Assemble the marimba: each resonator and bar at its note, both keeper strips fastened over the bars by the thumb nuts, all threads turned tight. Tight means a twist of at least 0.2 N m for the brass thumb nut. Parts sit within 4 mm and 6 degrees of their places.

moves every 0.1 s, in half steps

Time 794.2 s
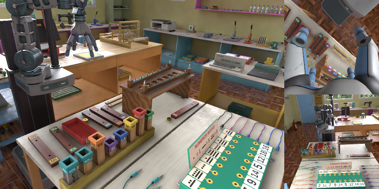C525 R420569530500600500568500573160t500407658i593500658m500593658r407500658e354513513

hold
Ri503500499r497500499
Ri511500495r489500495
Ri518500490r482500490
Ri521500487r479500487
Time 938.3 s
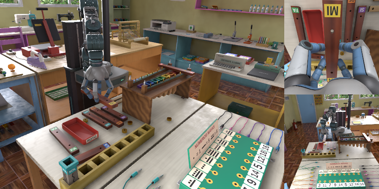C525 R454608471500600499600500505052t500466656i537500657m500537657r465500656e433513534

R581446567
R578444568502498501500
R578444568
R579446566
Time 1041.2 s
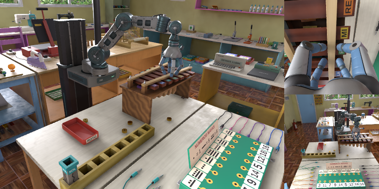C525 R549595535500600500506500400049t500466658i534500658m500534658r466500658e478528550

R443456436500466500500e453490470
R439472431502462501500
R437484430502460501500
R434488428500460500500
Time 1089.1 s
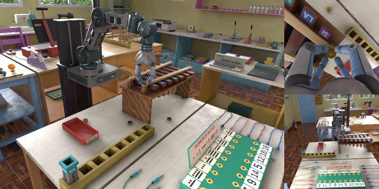C525 R510595494500600500435500424034t500473657i526500657m500526657r473500657e450523534

R500500500500390500500e495510492
R500500500500390500500
R500500500500390500500
R502500501500388500500
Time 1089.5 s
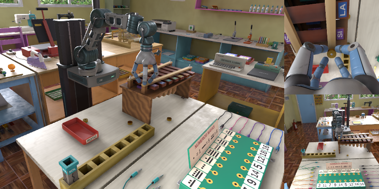C525 R510595494500600500510500400035t500473657i527500657m500527657r473500657e450524533

R500500500502388501500
R498500499502390501500
R500500500500390500500
R502500501500390500500e495510497
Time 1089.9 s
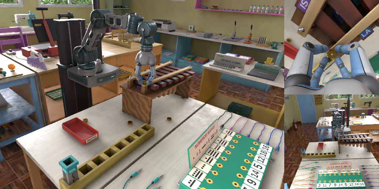C525 R510595494500600500579500438035t500473657i527500657m500527657r473500657e449525533

R500498500500390500500
R498500499500390500500
R500500500500390500500
R502500501500390500500
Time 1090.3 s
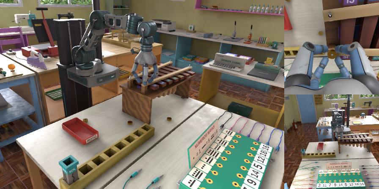C525 R510595494500600500599500514035t500473657i527500657m500527657r473500657e449526532

R500500500500414500500
R500500500500456500500
hold
hold
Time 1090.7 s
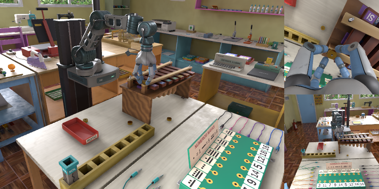C525 R510595494500600500586500551035t500473657i527500657m500527657r473500657e449527532

Rt500504500i497500500m500496500r504500500
hold
Rt500504500r504500500
Rt500504500i497500500m500496500r505500500
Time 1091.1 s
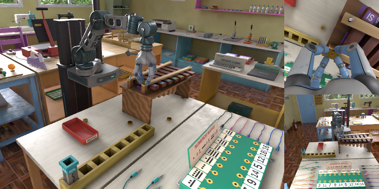C525 R510595494500600500586500551028t500477657i524500657m500524657r477500657e449527532

Rt500504500i497500500m500496500
Rt500499500i497500501m500501500r500500501
Rt500503498i495500498m500494497r507500497
Rt500512494i483500491m500481490r519500490
Rt500515493i478500488m500476488r524500487
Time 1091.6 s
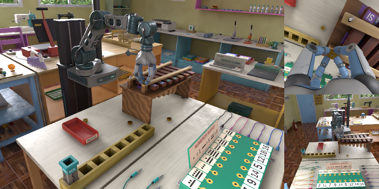C525 R510595494500600500586500550022t500480656i521500657m500522657r480500657e449527532

Rt500515492i478500487m500476487r524500486
Rt500516491i475500485m500474485r526500484
Rt500518490i472500483m500471483r529500482
R500500500t500518490i471500482m500469482r530500481
hold
R500500500500504500500
R500500500500536500500
